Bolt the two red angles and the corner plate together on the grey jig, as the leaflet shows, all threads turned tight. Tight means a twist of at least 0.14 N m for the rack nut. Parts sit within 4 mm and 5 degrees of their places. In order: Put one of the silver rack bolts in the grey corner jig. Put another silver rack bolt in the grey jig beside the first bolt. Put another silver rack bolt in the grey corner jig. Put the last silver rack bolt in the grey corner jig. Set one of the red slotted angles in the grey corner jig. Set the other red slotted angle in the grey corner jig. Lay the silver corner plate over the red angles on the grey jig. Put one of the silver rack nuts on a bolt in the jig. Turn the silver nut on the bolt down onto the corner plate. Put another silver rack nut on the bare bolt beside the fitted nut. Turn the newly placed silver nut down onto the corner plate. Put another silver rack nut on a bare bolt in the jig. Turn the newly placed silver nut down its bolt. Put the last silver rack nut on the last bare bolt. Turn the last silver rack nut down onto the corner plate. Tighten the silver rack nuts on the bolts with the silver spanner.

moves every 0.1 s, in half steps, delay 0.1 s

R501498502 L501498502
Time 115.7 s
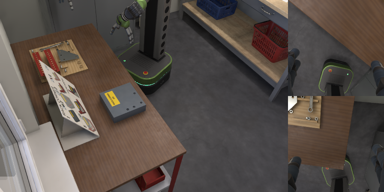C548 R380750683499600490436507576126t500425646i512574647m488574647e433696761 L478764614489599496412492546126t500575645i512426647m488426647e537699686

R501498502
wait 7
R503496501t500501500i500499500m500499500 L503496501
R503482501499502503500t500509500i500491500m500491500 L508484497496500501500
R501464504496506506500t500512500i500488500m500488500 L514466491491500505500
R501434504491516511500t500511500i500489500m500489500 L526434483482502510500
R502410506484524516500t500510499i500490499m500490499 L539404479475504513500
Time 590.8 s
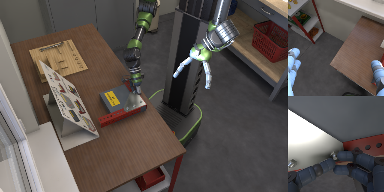C548 R503789517500600502471498596000t500490629i512511631m488502628e518709613 L561698451473577442416511553126t500575645i512426647m488426647e603709538

Rt500499500i500501500m500501500
Rt500497500i500503500m500503500
R499502503498508501500t500495500i500504500m500504500
Rt500494501i500506500m500508501
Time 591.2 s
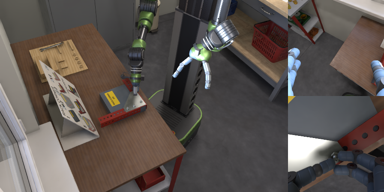C548 R503789516501600500504500600001t500490629i512512631m488503628e519710615 L560698451473577442416511553126t500575645i512426647m488426647e603709538

Rt500494501i500503500m500510502
Rt500497500
Rm500506502
R501498502500490500500i500499499
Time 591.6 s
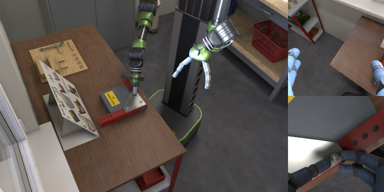C548 R503790516501600500506500600013t500483630i512516631m488511629e520710616 L560698451473577442416511553126t500575645i512426647m488426647e603709539

R499500504500462500500
R500500506500430500500
R498500507500400500500
R497498505498376501500
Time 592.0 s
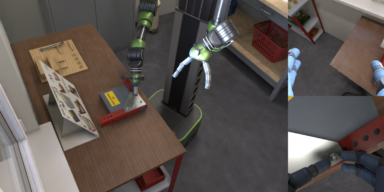C548 R503790517500600500492500600015t500483629i512516631m488515630e519710615 L560698451473577442416511553126t500575645i512426647m488426647e603709539

R495498504497360499500
R495496504496350499500
R494496502495344497500
R494496502497342499500
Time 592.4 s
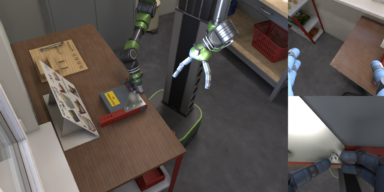C548 R502790518500600501439499579015t500483629i512516630m488515630e516709609 L560697451473577442416511553126t500575645i512426647m488426647e603709539

R494496502499340498500
R494496502499340498500
R494496500501340497500
R494498500502340499500
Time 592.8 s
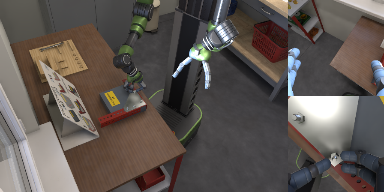C548 R501790518499600499400499499015t500483629i512516630m488515631e511705595 L560698451473577442416511553126t500575645i512426647m488426647e603709539

R495498497502340499500
R497498497503340501500
R497496497502342499500
R499496496501342502500
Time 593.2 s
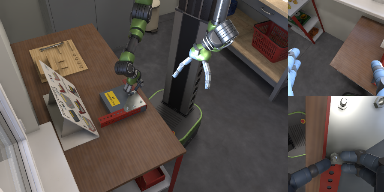C548 R500790517500600499433499426015t500483629i512516630m488515631e509700581 L560698451473577442416511553126t500575645i512426647m488426647e603709539

R501496496500342500500
R503498497501340502500
R503496497501340502500
R503498497501340502500
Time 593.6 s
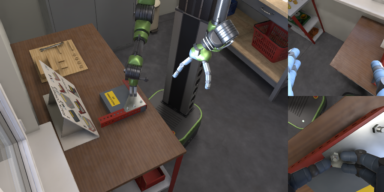C548 R500790516501600498509498400015t500483629i512516630m488515631e514698577 L560698451473577442416511553126t500575645i512426647m488426647e603709539

R506498498501340504500
R506498498501340504500
R507498502501340504500
R507496502499342503500
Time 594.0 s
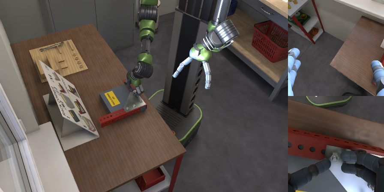C548 R501790515501600499580498440015t500483629i512516630m488515631e519702585 L561698451473577442416511553126t500575645i512426647m488426647e603709539

R508496504499342503500
R508498506499342503500
R507498508497342503500
R505498509497348503500
